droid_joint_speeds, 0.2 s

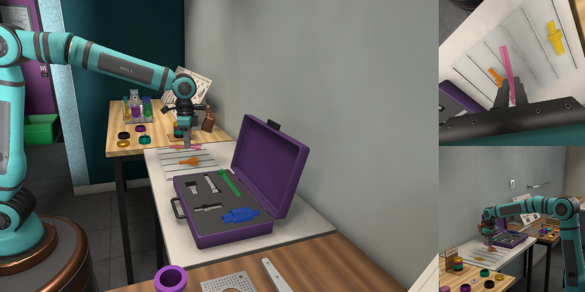R joints 33 7 100 1 70 13, 623 -366 78, 5 -1 -100, 72 69 3, 12. Camera 43 -1137 452, 65 67 -37, 72 -69 4

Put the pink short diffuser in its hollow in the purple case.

[0.35, 0.11, -0.17, 0.02, 0.10, 0.85, 0.96]
